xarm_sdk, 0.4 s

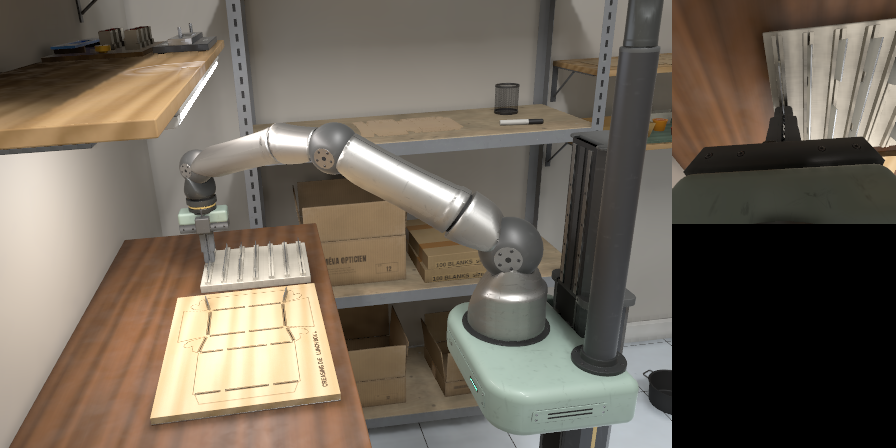R 635 -354 945, 0 0 -100, -100 0 0, 2. Base. Camera 456 963 1515, -9 -93 -36, -99 12 -5
arm.set_servo_cartesian([634.5, -354.2, 944.9, 179.8, 0.1, -89.9])
arm.set_gripper_position(13)
base.move(0.0, 0.0, 0.0)

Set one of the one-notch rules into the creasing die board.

arm.set_servo_cartesian([634.9, -353.4, 948.9, 179.9, 0.1, -89.8])
arm.set_gripper_position(0)
